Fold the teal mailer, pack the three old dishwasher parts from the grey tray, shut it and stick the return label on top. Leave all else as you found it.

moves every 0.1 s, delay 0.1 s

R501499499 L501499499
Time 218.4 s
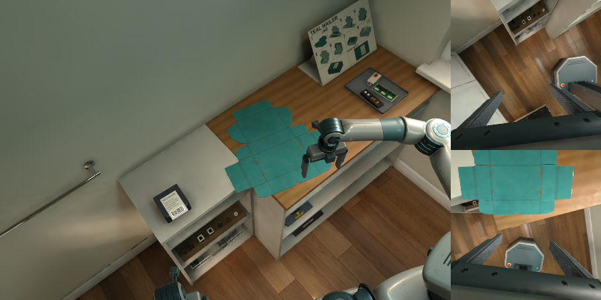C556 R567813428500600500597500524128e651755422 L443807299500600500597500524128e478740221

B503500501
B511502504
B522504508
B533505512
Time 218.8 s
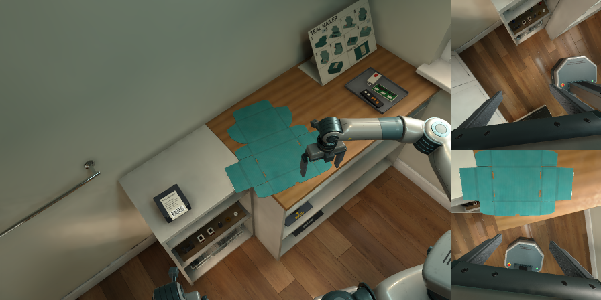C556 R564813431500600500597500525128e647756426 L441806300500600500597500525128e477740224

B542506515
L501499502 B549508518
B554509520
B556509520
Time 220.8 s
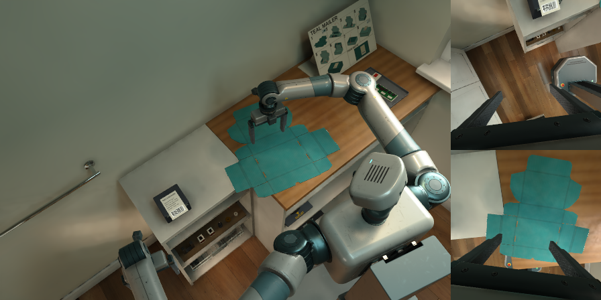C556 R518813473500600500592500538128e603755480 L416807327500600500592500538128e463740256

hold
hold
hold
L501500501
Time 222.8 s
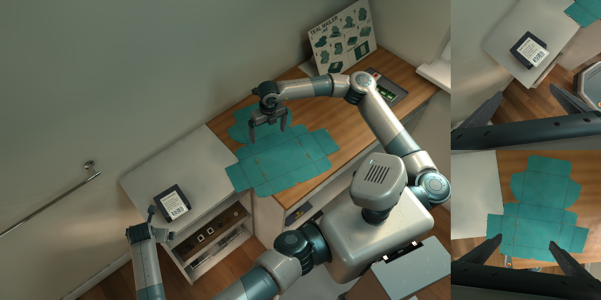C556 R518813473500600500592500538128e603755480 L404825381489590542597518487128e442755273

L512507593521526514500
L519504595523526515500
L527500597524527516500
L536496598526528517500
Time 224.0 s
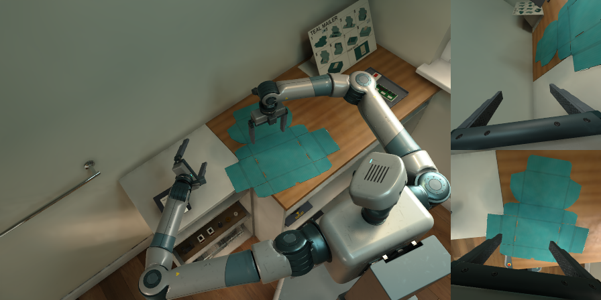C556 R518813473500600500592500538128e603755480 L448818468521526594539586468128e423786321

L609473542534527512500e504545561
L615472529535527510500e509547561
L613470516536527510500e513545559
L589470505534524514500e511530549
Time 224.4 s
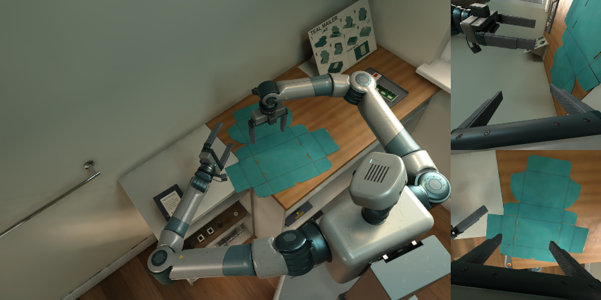C556 R518813473500600500592500538128e603755480 L483810480547494588522598495128e425801340

L547474498530518521500e505507534
L508481495526512527500e497485518
L486488492523510532500e493472509
L485494488522511537500
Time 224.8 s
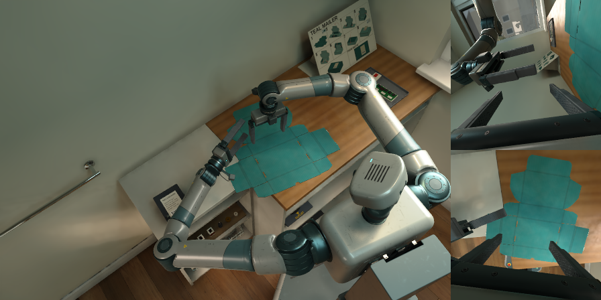C556 R518813473500600500592500538128e603755480 L493803479565482574497597525128e426800348

L494500482523514541500
L503508477524518543500e495469513
L509516474525522545500e496468516
L517520473527527545500e499471525
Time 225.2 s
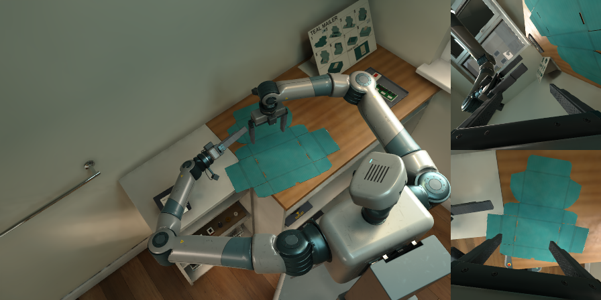C556 R518813473500600500592500538128e603755480 L492804472582498558464576554128e424790351

L529523475531533544500e504478539
L539524477534538542500e508483549
L542526479536542540500e512486556
L536527480535544537500e515486558
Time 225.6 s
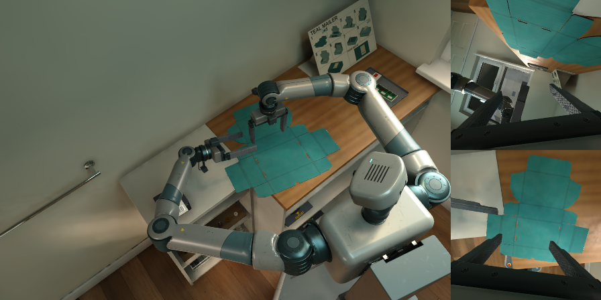C556 R518813473500600500592500538128e603755480 L502812465593524527467529590128e426783363

L526528482532545535500e517483556
L516527484529544532500
L506525488526542530500
L498522492522541528500
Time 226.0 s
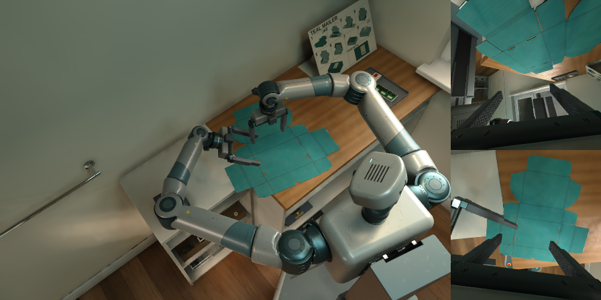C556 R518813473500600500592500538128e603755480 L508821459584553496512490599128e431778379

L491519495519539527500
L486514498516537525500
L483510501514534523500
L481505503511532521500
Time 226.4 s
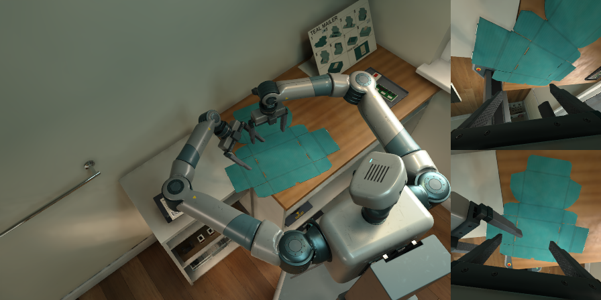C556 R518813473500600500592500538128e602755480 L504827458560577478555480581128e438772392

L481501505509529520500
L481498505507526518500
L482496506505523516500e518489524
L483494506504520514500
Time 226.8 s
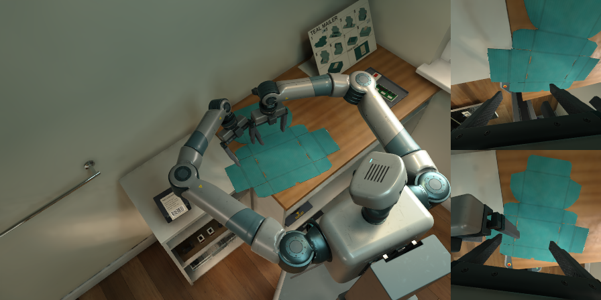C556 R518813473500600500592500538128e602755480 L498827460535589471580487558128e443766400

L485493506503517513500
L487493505502514511500
L491493504501511509500
L493494503501508507500
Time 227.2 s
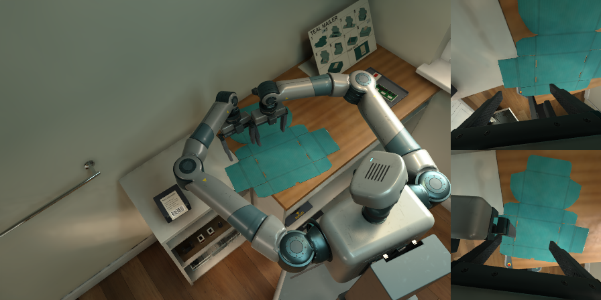C556 R518813473500600500592500538128e602755480 L493825462519593469590496543128e447763405

L496495502500506505500
L498497501
hold
hold
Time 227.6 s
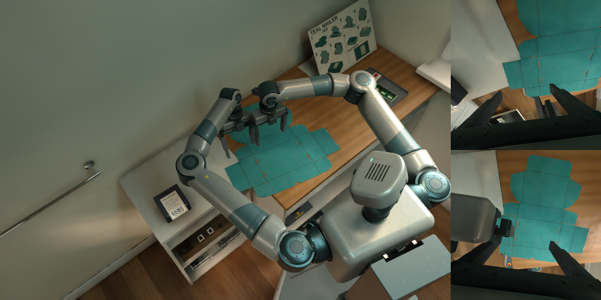C556 R518813473500600500592500538128e602755480 L491825463513594468592500538128e449761406

hold
hold
hold
L502498499
L503498498
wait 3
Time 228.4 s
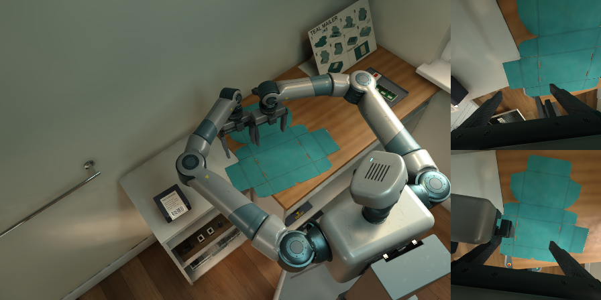C556 R518813473500600500592500538128e603755480 L492824463513594468592500538128e449761406

R503500498500500500460 L503500500500500500460
R509506490500501500460 L510506503500500500460
R516514480500503500460 L519514507499500499460
R528523467500505500460 L528524513497499499500
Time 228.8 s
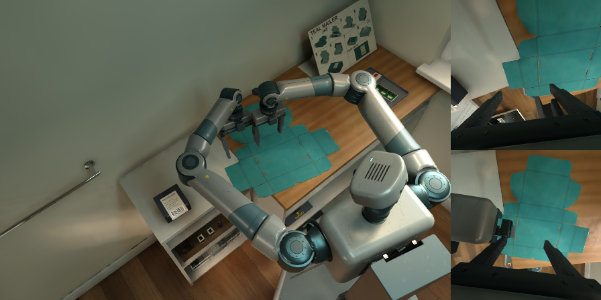C556 R519814472500600500593500538089e604756481 L493825463513594468593500537128e450762408

R536530457499505499460 L537532519496498499500
R542534451499506499464 L541537522495496498500
R541536450499507499500 L547541520496500498476
R541537448499507499500 L544544518
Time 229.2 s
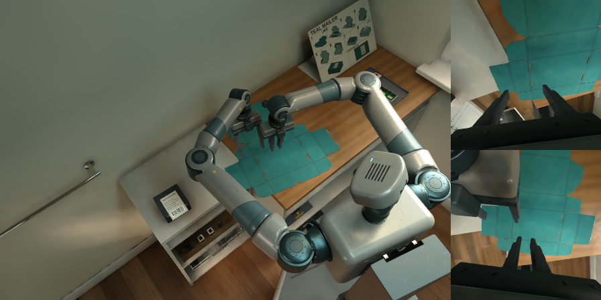C556 R529824459500600501595500531014e611761484 L505836469515592463592500538088e460770418

R541537448499507500500 L539546515499500499500
R540537448499507500500 L530542511
R538538449499507500500 L522535508
R527543454499506499500 L513522505
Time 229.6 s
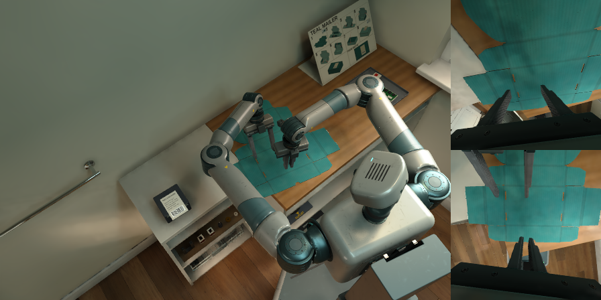C556 R541836443499600501597500524014e614769485 L517850474516591461592500538080e470779424

R515548461499505499500
R501547472 L502503500500500500500
R493540482
R492526491
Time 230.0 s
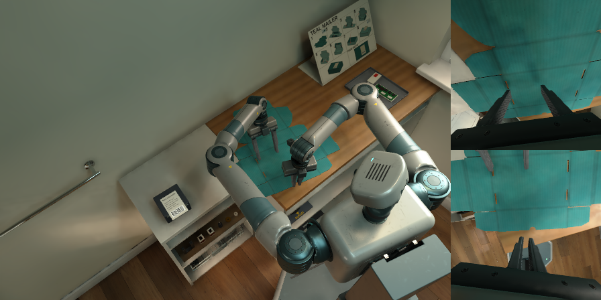C556 R545851431500600500598500518014e610780484 L519854475516591461592500538080e471781425

hold
R498504498
Re501499501
hold
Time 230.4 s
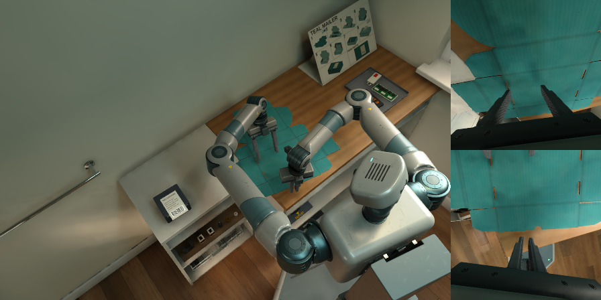C556 R544856430500600500598500518014e608782483 L519854475516591461592500538080e471781425

hold
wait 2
R501499499
R501498498
L500499499
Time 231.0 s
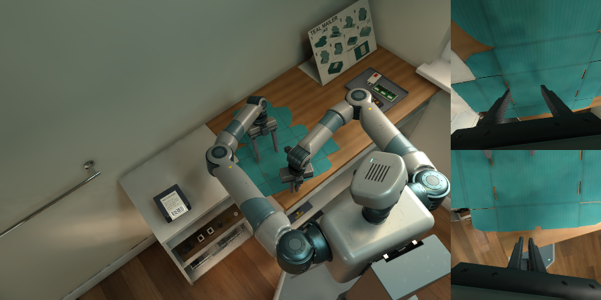C556 R544856429500600500598500518014e608782483 L519854475516591461592500538080e471781425

hold
R501499499
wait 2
L500507498
R500501500 L500515497
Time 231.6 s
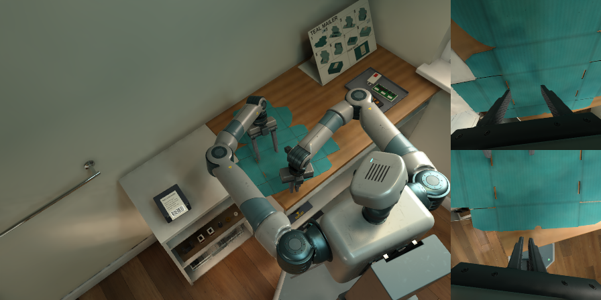C556 R544856429500600500598500518014e608782483 L519854475516591461592500538080e471781425

R499506501 L500518497
R498511502 L500516498
R498513503501500501500 L501513499
R498513503 L501511499
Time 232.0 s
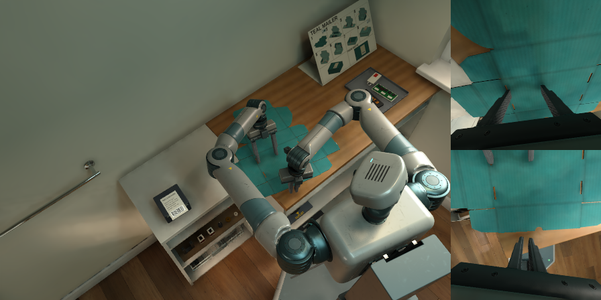C556 R543859430500600500598500518014e608784483 L519860474516591461592500538080e471784425

R499510503 L501513499
R499508504 L501516499
R497504508 L501517499
R495502512
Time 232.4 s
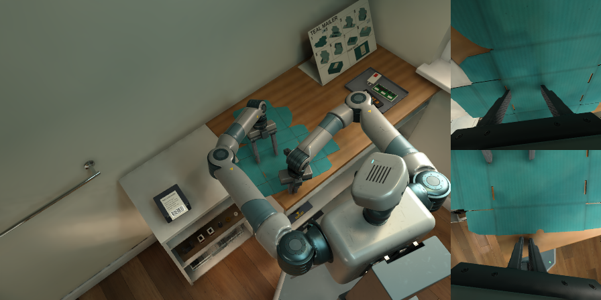C556 R543862431500600500598500519014e609786483 L519860474516591461592500538080e472785425

R495501512
R496501509499500502500
R497499507498501515500
R497497506495499527500e564514512
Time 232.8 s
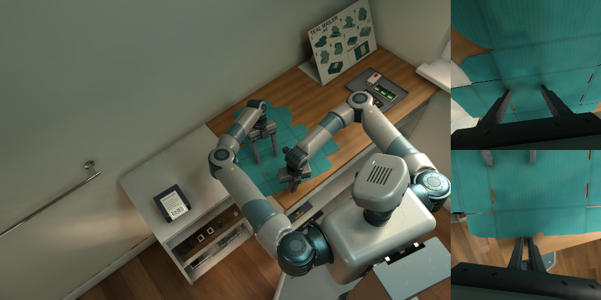C556 R542861432499600499598501519013e610786483 L519860474516591461592500538080e473785425

R499496507494484526500e567504513
R500498508495466517500e547492509
R501498509500459505500
R500496507504470496500
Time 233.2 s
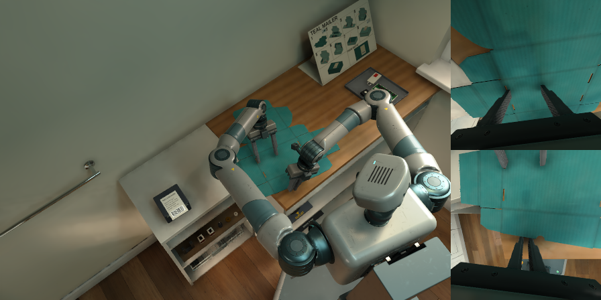C556 R543860433477597487586526543014e629786487 L519860474516591461592500538080e473785425

R498492508508484492500
R497488508508494491500
R496485508508498492500
R495483510509500492500
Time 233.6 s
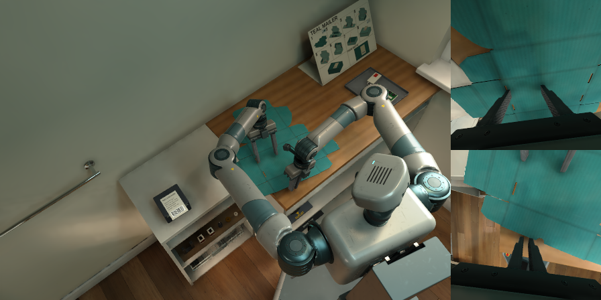C556 R543858434489599490582515556013e621779486 L519860475516591461592500539080e473785425

R494482512510501491500
R493483515509503492500
R491485518507506494500
R489489523505509497500
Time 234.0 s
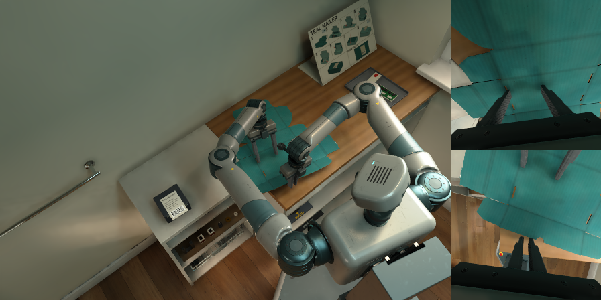C556 R542852436499600497584503554013e612772485 L519860475516591462592500539080e473785425

R487493528505512500500
R485494533506514502500
R483496536508513504500
R482500540512509506500
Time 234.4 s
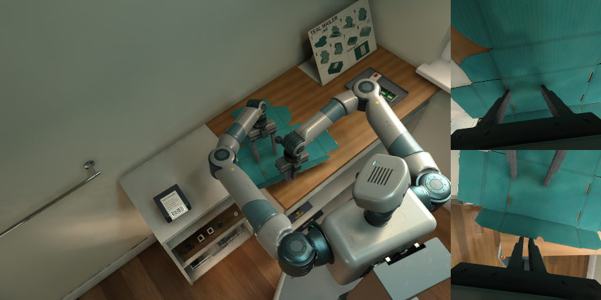C556 R539847441501600499591500542014e611768484 L518860475516592463592500539080e473785425

R482508541515505507500
R483517539517503508500
R486526534518501508500
R489533527517501507500e493511499
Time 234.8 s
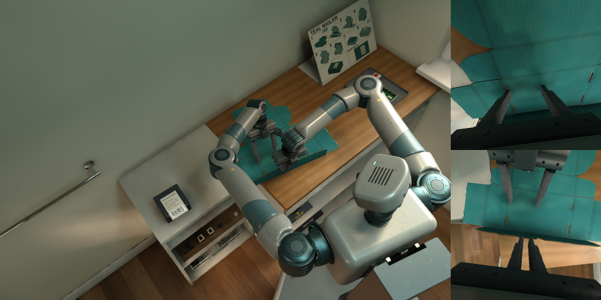C556 R534844453492598518592500538014e611764484 L518860475516591463592500539080e472785425

R493537519515500506500
R497539510511500505500
R501530501506500502500
R504498496501501501500
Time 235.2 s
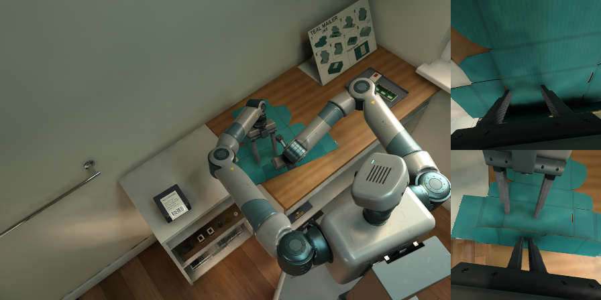C556 R532854459486593534592500538014e607768483 L518860475516591462592500539080e472785425

R511479487494502498500
R519462480487505496500
R527455485484511495500 L502516494500501500500
R538462503484522497500 L502515494504501502500
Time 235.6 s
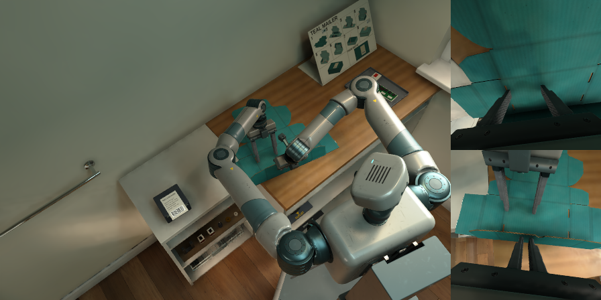C556 R535847454489596527594501535014e609765484 L518860475516591462592500539080e472784425

R547474524486531499500 L502513494509501504500
R552486539487537500500e568498511 L502513494516501507500
R553492547489539500500e571501508 L502513494522501510500e472489480
R553495550490540500500e571503505 L502513494526501512500
